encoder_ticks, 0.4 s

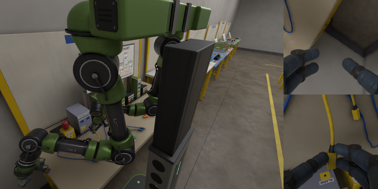R joints -49 2 98 -29 -107 -44, 410 70 124, 28 27 -92, -7 96 26, 7, tips 0 -11 144, 12 13 146, -12 14 147. L joints 42 -16 125 -20 -86 -100, 345 450 184, 41 -7 -91, -41 87 -26, 32, tips 0 25 145, 12 -24 146, -12 -24 146. Torso joints 758. Base. Camera -255 473 843, 50 -71 -50, -80 -59 5
1493,2075,3159,1713,833,1544,7,0,-11,144,12,13,146,-12,14,147,2530,1870,3469,1823,1074,908,32,0,25,145,12,-24,146,-12,-24,146,758,0,0,2048

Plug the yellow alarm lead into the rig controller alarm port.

1523,2172,3004,1687,822,1498,0,0,-1,140,12,4,142,-12,3,143,2529,1871,3467,1822,1075,908,32,0,26,145,12,-24,146,-12,-25,146,758,0,0,2048
